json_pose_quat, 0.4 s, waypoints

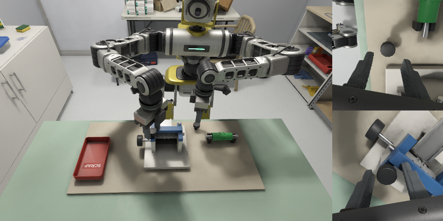R 519 -169 983, 0 0 -100, -83 55 0, 44. L 387 8 933, 0 0 -100, 99 -16 0, 44. Camera 931 -114 1498, -71 -2 -71, -4 100 2
{"right": {"position": [0.519, -0.169, 0.983], "rotation": [0.001, 0.474, -0.881, 0.001], "gripper": 0.044}, "left": {"position": [0.387, 0.008, 0.933], "rotation": [0.002, 0.760, 0.650, 0.000], "gripper": 0.044}}

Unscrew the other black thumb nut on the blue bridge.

{"right": {"position": [0.519, -0.170, 0.983], "rotation": [0.000, 0.474, -0.881, 0.001], "gripper": 0.004}, "left": {"position": [0.387, 0.008, 0.932], "rotation": [0.001, 0.760, 0.650, 0.000]}}
